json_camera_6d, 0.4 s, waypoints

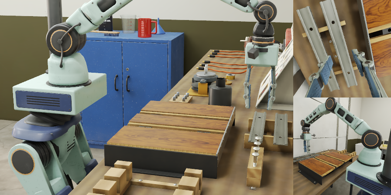R 352 14 1444, 0 97 26, -95 -8 29, 54. Base. Camera 521, 0 -96 -26
{"arm": {"position": [0.352, 0.014, 1.444], "rotation": [-0.299, 0.250, -0.921, -0.954, -0.076, 0.290], "gripper": 0.054}, "base": [0.000, 0.000, 0.000]}

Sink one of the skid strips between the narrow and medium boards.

{"arm": {"position": [0.354, 0.019, 1.448], "rotation": [-0.299, 0.250, -0.921, -0.954, -0.076, 0.289], "gripper": 0.050}, "base": [0.000, 0.000, 0.000]}
